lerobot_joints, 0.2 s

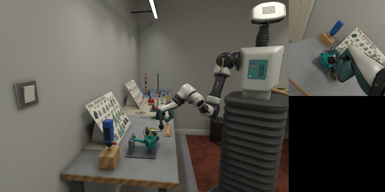R joints 15 8 107 -25 -84 39, 494 -362 960, 15 -15 -98, 70 -69 21, 0, tips 21 44 81, 17 48 125, 6 43 75, -10 40 66, -22 39 60. Torso joints 390. Base. Camera 1200 100 1300, -76 -62 -21, -63 78 -2
{"j1.pos": 14.8, "j2.pos": 7.7, "j3.pos": 107.1, "j4.pos": -25.2, "j5.pos": -84.0, "j6.pos": 39.1, "grip.pos": 0, "thumb_x.pos": 21.1, "thumb_y.pos": 43.8, "thumb_z.pos": 80.6, "index_x.pos": 17.2, "index_y.pos": 47.8, "index_z.pos": 124.5, "middle_x.pos": 6.3, "middle_y.pos": 43.5, "middle_z.pos": 74.5, "ring_x.pos": -10.0, "ring_y.pos": 40.0, "ring_z.pos": 66.2, "little_x.pos": -22.2, "little_y.pos": 39.0, "little_z.pos": 59.8, "t1.pos": 389.7, "forward.pos": 0.0, "left.pos": 0.0, "turn_left.pos": 0.0}

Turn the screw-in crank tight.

{"j1.pos": 15.6, "j2.pos": 6.5, "j3.pos": 106.0, "j4.pos": -26.3, "j5.pos": -83.6, "j6.pos": 38.8, "grip.pos": 0, "thumb_x.pos": 21.8, "thumb_y.pos": 44.4, "thumb_z.pos": 80.3, "index_x.pos": 17.2, "index_y.pos": 47.8, "index_z.pos": 124.4, "middle_x.pos": 6.2, "middle_y.pos": 42.9, "middle_z.pos": 75.2, "ring_x.pos": -10.0, "ring_y.pos": 40.0, "ring_z.pos": 66.1, "little_x.pos": -22.2, "little_y.pos": 39.1, "little_z.pos": 59.8, "t1.pos": 389.7, "forward.pos": 0.0, "left.pos": 0.0, "turn_left.pos": 0.0}
